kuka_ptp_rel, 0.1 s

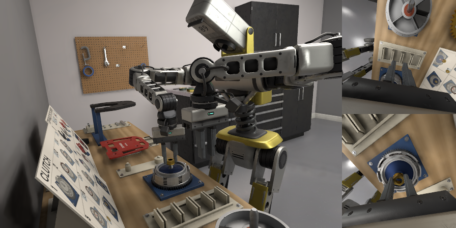R joints 95 20 -108 99 -87 73 -158, 410 -38 86, 0 0 -100, 83 -55 -1, 26. L joints 104 41 -100 96 100 -88 -50, 468 181 190, 0 0 -100, 97 -25 0, 18. Torso joints 427. Base. Camera 881 531 416, -64 -74 -22, -75 66 -7

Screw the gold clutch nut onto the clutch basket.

R: PTP_REL {A1 -0.26, A2 -0.03, A3 -0.08, A4 -0.07, A5 -0.25, A6 -0.13, A7 -1.89}
R: GRIP(0.1)
